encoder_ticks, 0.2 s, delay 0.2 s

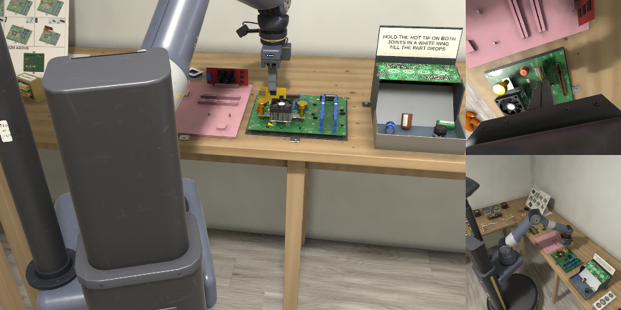R joints 39 51 66 0 63 -109, 487 -347 867, 0 0 -100, 94 -34 0, 0. Torso joints 463. Base. Camera -712 -55 1469, 82 -12 -55, -17 -98 -3
2493,2627,2801,2046,2762,808,0,463,0,0,2048

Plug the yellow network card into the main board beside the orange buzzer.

2492,2625,2800,2046,2767,809,14,463,0,0,2048
